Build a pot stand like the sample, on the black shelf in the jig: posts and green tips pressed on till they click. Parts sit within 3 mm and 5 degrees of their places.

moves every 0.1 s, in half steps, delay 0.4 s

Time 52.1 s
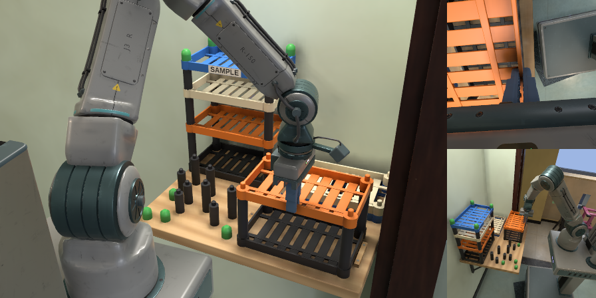C528 R535643453500600501454501411004e473527464

hold
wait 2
R504498503
R504488503
R504476503
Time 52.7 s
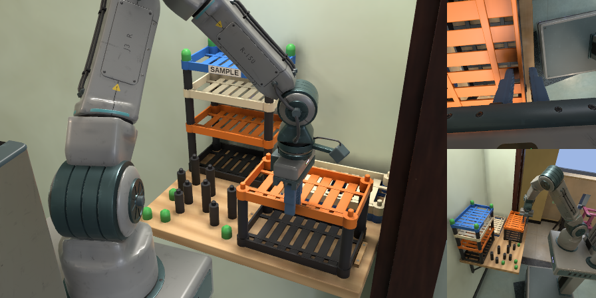C528 R535643453500600501454501411021e473527464

R501468508
R497464520498498500514
R485464540498494498500
R474468561497490495500
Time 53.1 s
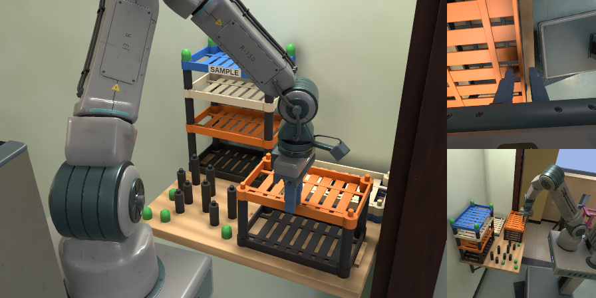C528 R535641453500600501454501411021e473526464

R461476577497486495500
R456486586497482493500
R450498587497482493500e424480472
R444510582497482491500e425488478
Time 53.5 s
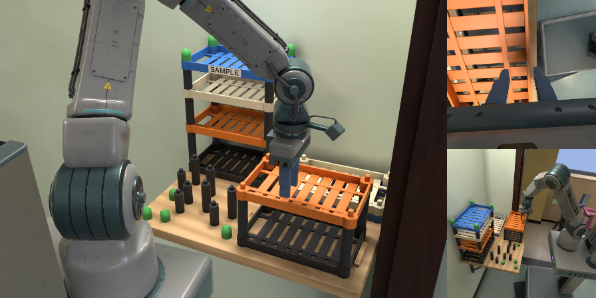C528 R532633459501600501457501410035e466523461

R443526580496482489500
R442538574496480489500
R443548564498482488500
R447554554498482488500
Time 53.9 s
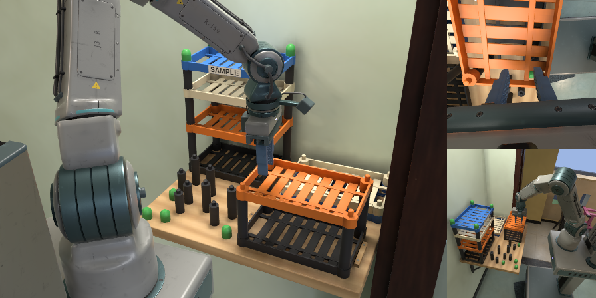C528 R521631476505600499468500405035e453524463

R459556540497486491500
R473552528499492494500
R488542514
R497532506
